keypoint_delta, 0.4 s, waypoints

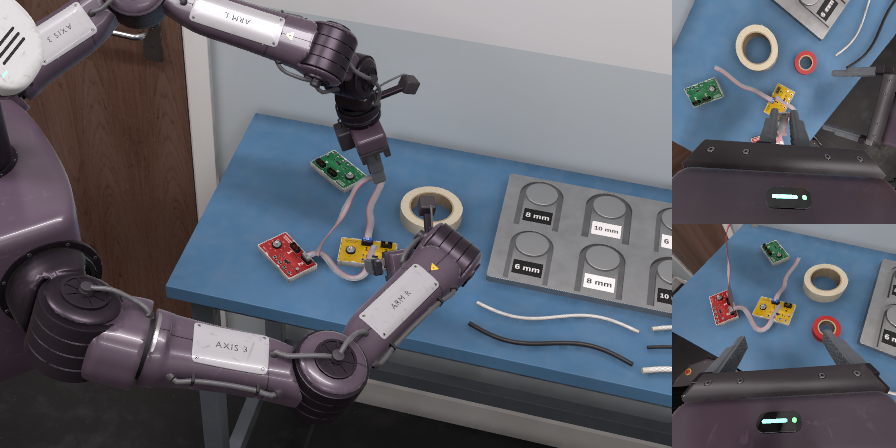R 143 1290 1278, -19 67 71, 97 0 25, 110. L 93 1190 1380, 24 97 7, 26 0 -97, 16. Base. Camera 1398, 2 69 72, 100 -2 0

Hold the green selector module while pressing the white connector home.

R500500500 L499500501497499515505499484 B500500500
